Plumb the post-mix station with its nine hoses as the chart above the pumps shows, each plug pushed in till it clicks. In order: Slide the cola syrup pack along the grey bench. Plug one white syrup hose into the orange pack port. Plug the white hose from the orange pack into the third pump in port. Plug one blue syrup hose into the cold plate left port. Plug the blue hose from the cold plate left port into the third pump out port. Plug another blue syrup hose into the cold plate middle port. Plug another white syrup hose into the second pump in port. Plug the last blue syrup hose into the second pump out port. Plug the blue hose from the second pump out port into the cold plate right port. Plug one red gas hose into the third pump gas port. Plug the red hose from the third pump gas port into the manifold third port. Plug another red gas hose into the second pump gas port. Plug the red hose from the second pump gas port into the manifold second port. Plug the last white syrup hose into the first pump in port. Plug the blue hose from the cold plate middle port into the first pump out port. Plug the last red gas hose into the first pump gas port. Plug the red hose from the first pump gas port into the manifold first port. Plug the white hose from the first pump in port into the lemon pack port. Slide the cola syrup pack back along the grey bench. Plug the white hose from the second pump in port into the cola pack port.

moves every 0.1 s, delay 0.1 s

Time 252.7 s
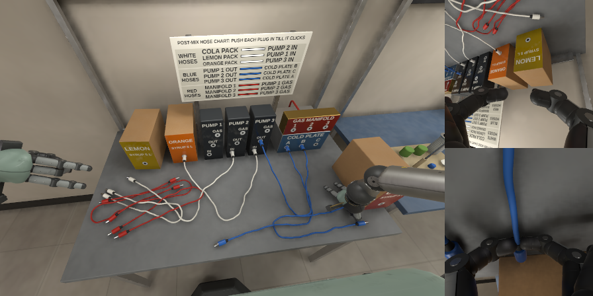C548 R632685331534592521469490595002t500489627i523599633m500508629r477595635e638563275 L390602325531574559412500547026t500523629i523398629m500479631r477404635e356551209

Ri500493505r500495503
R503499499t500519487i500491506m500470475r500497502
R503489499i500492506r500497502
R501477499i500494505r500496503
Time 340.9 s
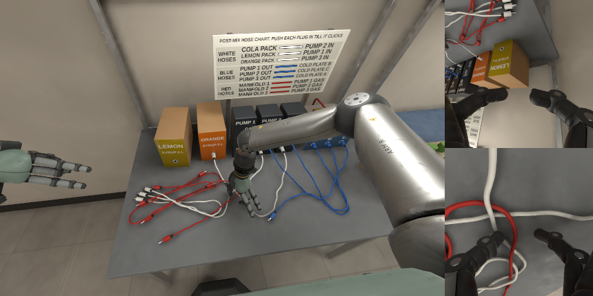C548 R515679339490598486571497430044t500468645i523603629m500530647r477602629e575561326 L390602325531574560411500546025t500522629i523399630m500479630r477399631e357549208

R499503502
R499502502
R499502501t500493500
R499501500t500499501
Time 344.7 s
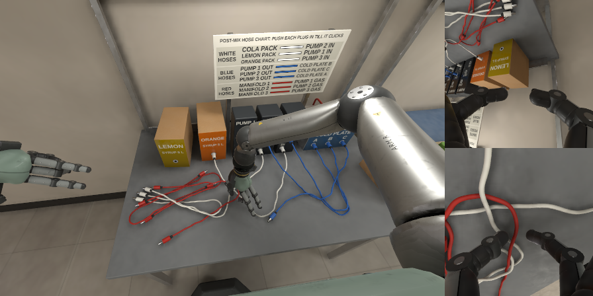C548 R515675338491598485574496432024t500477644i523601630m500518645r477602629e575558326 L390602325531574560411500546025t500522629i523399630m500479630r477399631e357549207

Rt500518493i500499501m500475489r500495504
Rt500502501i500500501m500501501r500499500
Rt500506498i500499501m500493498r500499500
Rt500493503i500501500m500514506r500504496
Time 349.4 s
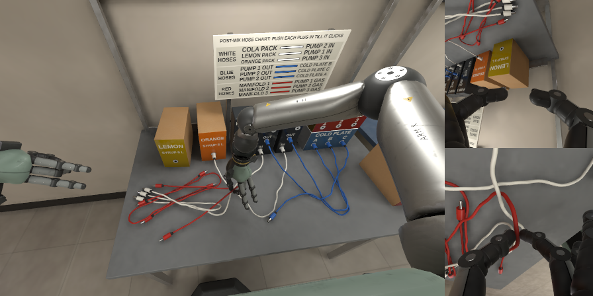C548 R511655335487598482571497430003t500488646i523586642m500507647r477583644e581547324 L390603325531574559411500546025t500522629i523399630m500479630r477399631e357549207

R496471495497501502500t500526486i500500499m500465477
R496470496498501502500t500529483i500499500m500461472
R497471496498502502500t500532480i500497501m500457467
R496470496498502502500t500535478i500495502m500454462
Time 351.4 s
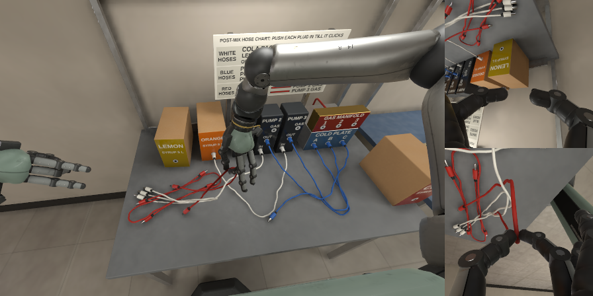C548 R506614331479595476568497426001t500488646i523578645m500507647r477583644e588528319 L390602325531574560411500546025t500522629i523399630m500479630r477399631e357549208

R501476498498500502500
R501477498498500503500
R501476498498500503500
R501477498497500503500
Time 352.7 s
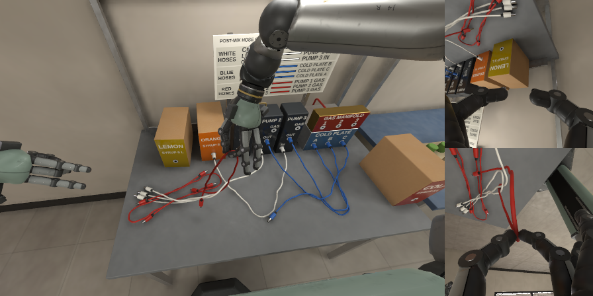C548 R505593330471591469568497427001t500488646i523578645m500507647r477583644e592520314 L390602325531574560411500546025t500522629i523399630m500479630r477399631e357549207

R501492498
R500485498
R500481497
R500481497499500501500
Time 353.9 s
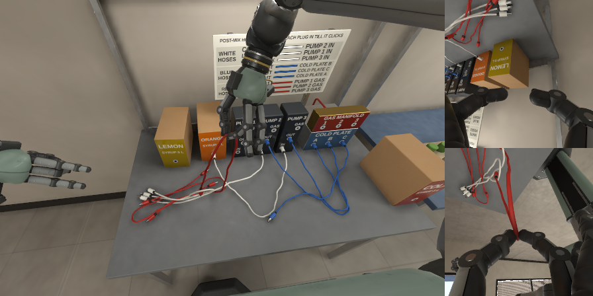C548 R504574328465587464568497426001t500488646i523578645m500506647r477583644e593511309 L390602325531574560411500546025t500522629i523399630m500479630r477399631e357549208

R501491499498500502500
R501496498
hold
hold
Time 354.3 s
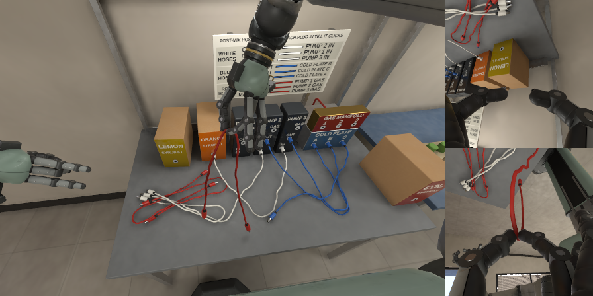C548 R504570328463585462568496426001t500488646i523578645m500506647r477583644e593511308 L390602325531574560411500546025t500522629i523399630m500479630r477399631e357549208

hold
hold
hold
hold
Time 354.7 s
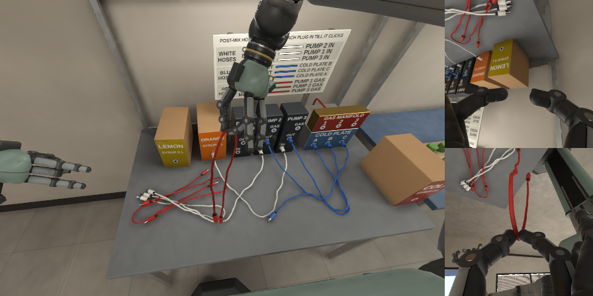C548 R504570328463585462568497426001t500488646i523578645m500506647r477583644e594511308 L390602325531574560411500546025t500522629i523399630m500479630r477399631e357549208

hold
hold
hold
R502499499
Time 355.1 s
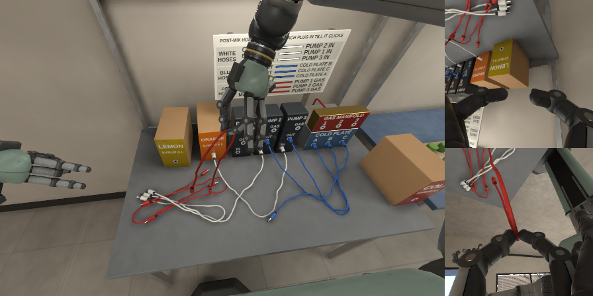C548 R504570328463585462568497426001t500488646i523578645m500506647r477583644e594511308 L390602325531574560411500546025t500522629i523399630m500479630r477399631e357549208

hold
hold
hold
hold
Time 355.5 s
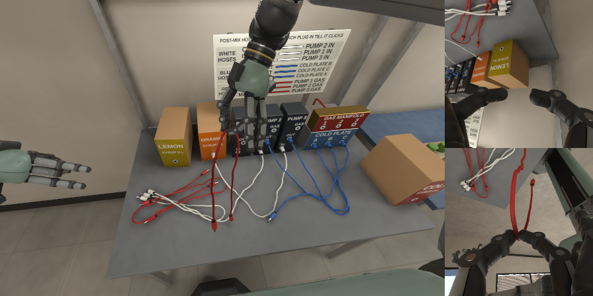C548 R504570328463585462568496426001t500488646i523578645m500506647r477583644e594511308 L390602325531574560411500546025t500522629i523399630m500479630r477399631e357549208

hold
hold
hold
hold
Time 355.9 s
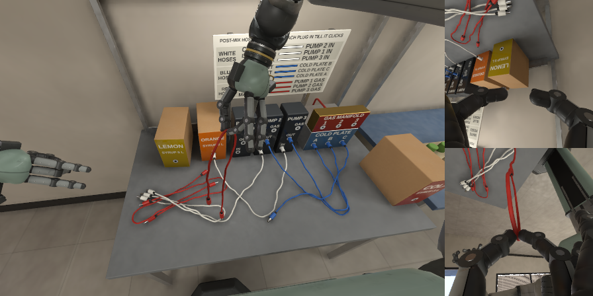C548 R504570328463585462568497426001t500488646i523578645m500506647r477583644e594511308 L390602325531574560411500546025t500522629i523399630m500479630r477399631e357549208

hold
hold
hold
hold
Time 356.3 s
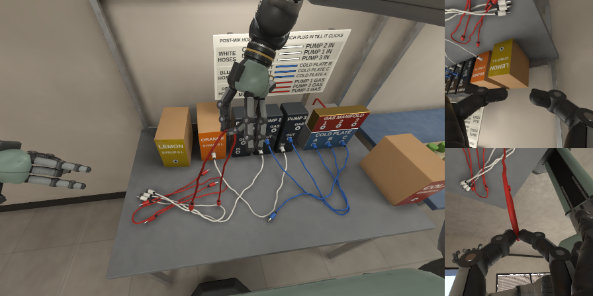C548 R504570328463585462568497426001t500488646i523578645m500506647r477583644e594511308 L390602325531574560411500546025t500522629i523399630m500479630r477399631e357549208

hold
hold
hold
hold
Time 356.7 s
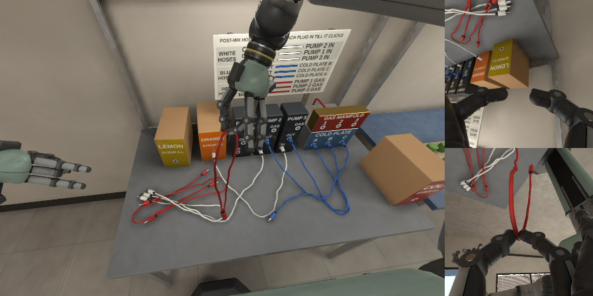C548 R504570328463585462568497426001t500488646i523578645m500506647r477583644e594511308 L390602325531574560411500546025t500522629i523399630m500479630r477399631e357549208

hold
hold
hold
hold
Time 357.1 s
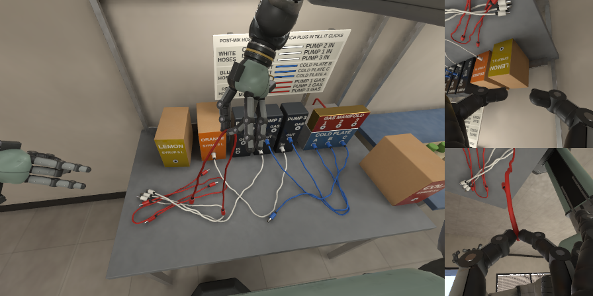C548 R504570328463585462568497426001t500488646i523578645m500506647r477583644e594511308 L390602325531574560411500546025t500522629i523399630m500479630r477399631e357549208

hold
hold
hold
hold
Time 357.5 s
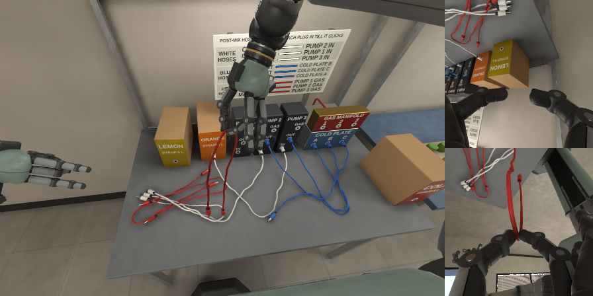C548 R504570328463585462568497426001t500488646i523578645m500506647r477583644e594511308 L390602325531574560411500546025t500522629i523399630m500479630r477399631e357549208

hold
hold
hold
hold
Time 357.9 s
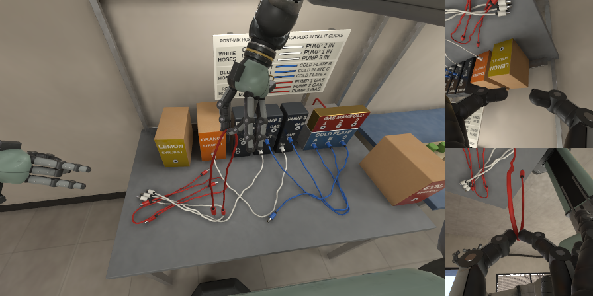C548 R504570328463585462568497426001t500488646i523578645m500506647r477583644e594511308 L390602325531574560411500546025t500522629i523399630m500479630r477399631e357549208

hold
hold
hold
hold
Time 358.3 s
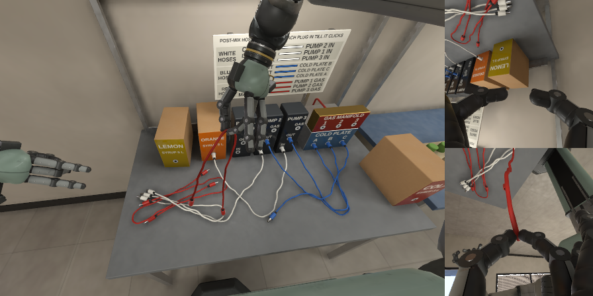C548 R504570328463585462568497426001t500488646i523578645m500506647r477583644e594511308 L390602325531574560411500546025t500522629i523399630m500479630r477399631e357549208

hold
hold
hold
hold
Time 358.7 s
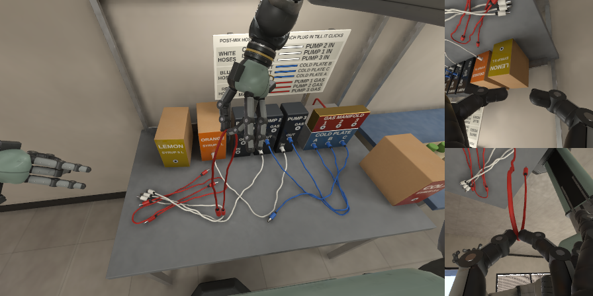C548 R504570328463585462568497426001t500488646i523578645m500506647r477583643e594511308 L390602325531574560411500546025t500522629i523399630m500479630r477399631e357549208

hold
hold
hold
hold
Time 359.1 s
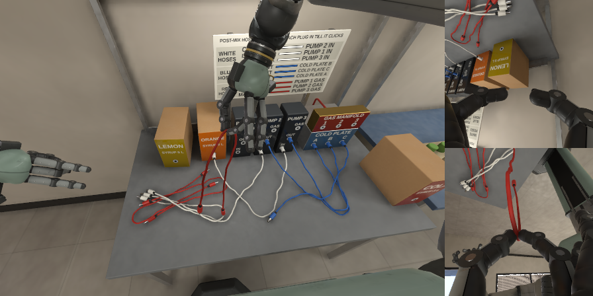C548 R504570328463585462568497426001t500488646i523578645m500506647r477583643e594511308 L390602325531574560411500546025t500522629i523399630m500479630r477399631e357549208

hold
hold
hold
hold
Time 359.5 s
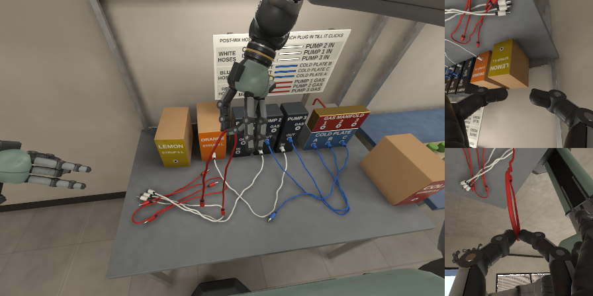C548 R504570328463585462568497426001t500488646i523578645m500506647r477583643e594511308 L390602325531574560411500546025t500522629i523399630m500479630r477399631e357549208

hold
hold
hold
hold
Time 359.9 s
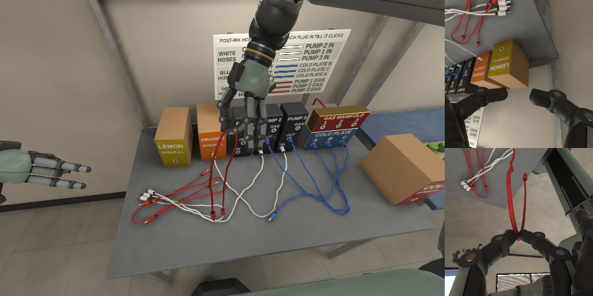C548 R504570328463585462568497426001t500488646i523578645m500506647r477583643e594511308 L390602325531574560411500546025t500522629i523399630m500479630r477399631e357549208

hold
hold
hold
hold
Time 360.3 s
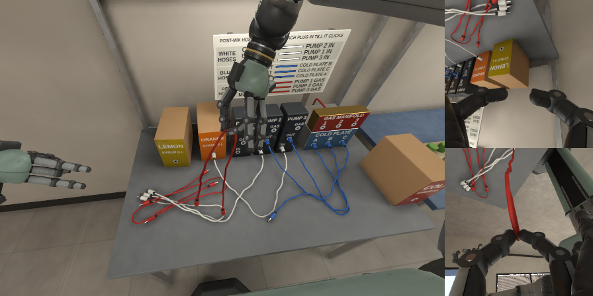C548 R504570328463585462568497426001t500488646i523578645m500506647r477583643e594511308 L390602325531574560411500546025t500522629i523399630m500479630r477399631e357549208

hold
hold
hold
hold
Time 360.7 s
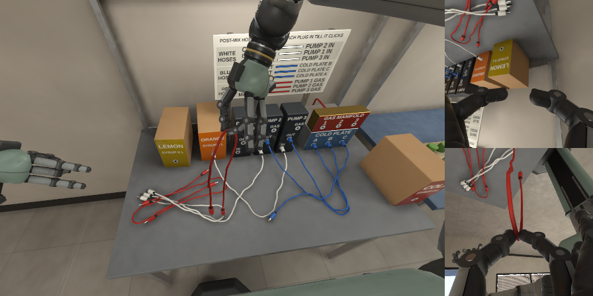C548 R504570328463585462568497426001t500488646i523578645m500506647r477583643e594511308 L390602325531574560411500546025t500522629i523399630m500479630r477399631e357549208

hold
hold
hold
hold
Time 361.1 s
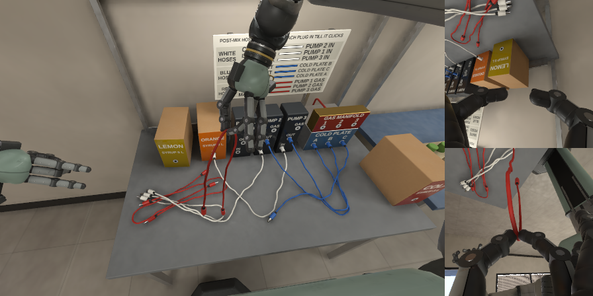C548 R504570328463585462568497426001t500488646i523578645m500506647r477583643e594511308 L390602325531574560411500546025t500522629i523399630m500479630r477399631e357549208

hold
hold
hold
hold
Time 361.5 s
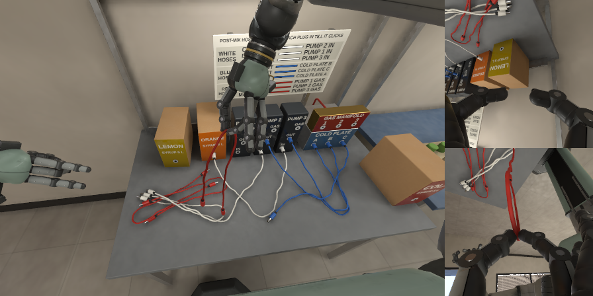C548 R504570328463585462568497426001t500488646i523578645m500506647r477583643e594511308 L390602325531574560411500546025t500522629i523399630m500479630r477399631e357549208

hold
hold
hold
hold
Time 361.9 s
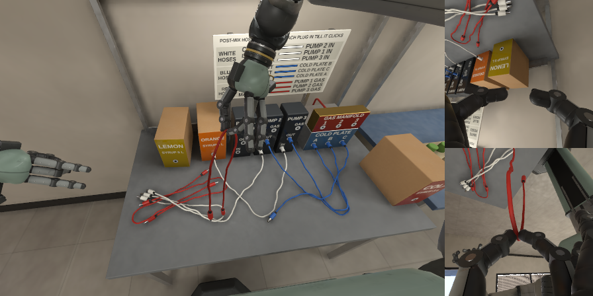C548 R504570328463585462568497426001t500488646i523578645m500506647r477583643e594511308 L390602325531574560411500546025t500522629i523399630m500479630r477399631e357549208

hold
hold
hold
hold
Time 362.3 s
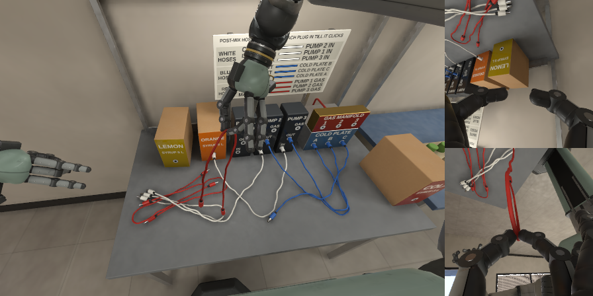C548 R504570328463585462568497426001t500488646i523578645m500506647r477583643e594511308 L390602325531574560411500546025t500522629i523399630m500479630r477399631e357549208

hold
hold
hold
hold
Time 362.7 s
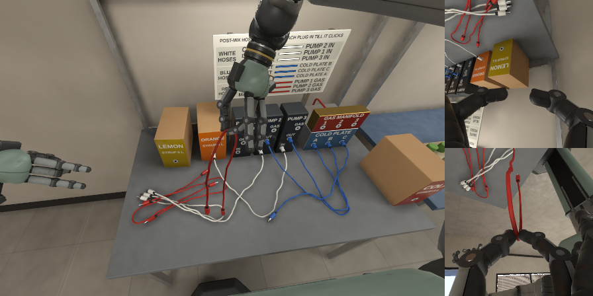C548 R504570328463585462568497426001t500488646i523578645m500506647r477583643e594511308 L390602325531574560411500546025t500522629i523399630m500479630r477399631e357549208

hold
hold
hold
hold
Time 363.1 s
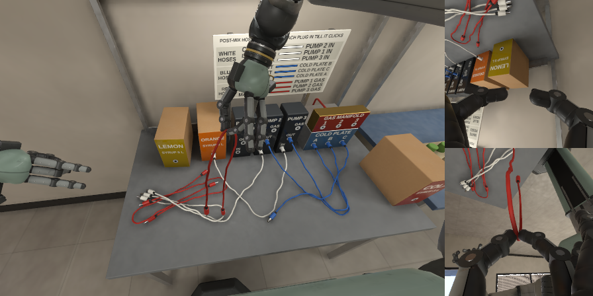C548 R504570328463585462568497426001t500488646i523578645m500506647r477583643e594511308 L390602325531574560411500546025t500522629i523399630m500479630r477399631e357549208

hold
hold
hold
hold
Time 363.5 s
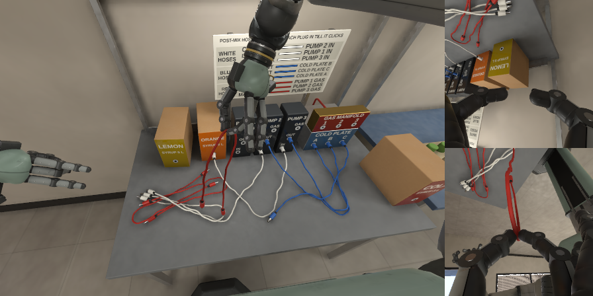C548 R504570328463585462568497426001t500488646i523578645m500506647r477583643e594511308 L390602325531574560411500546025t500522629i523399630m500479630r477399631e357549208

hold
hold
hold
hold
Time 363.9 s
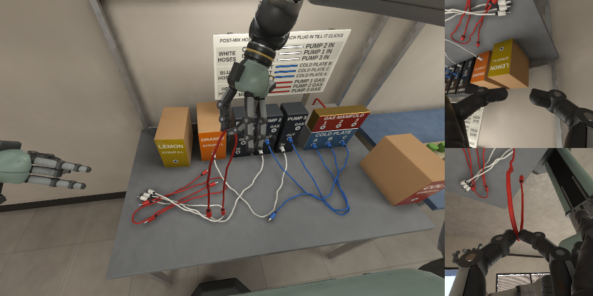C548 R504570328463585462568497426001t500488646i523578645m500506647r477583643e594511308 L390602325531574560411500546025t500522629i523399630m500479630r477399631e357549208

hold
hold
hold
hold
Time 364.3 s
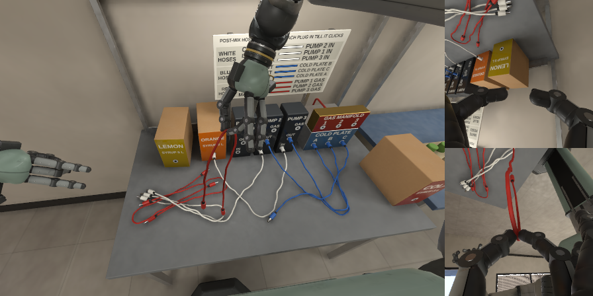C548 R504570328463585462568497426001t500488646i523578645m500506647r477584643e594511308 L390602325531574560411500546025t500522629i523399630m500479630r477399631e357549208

hold
hold
hold
hold
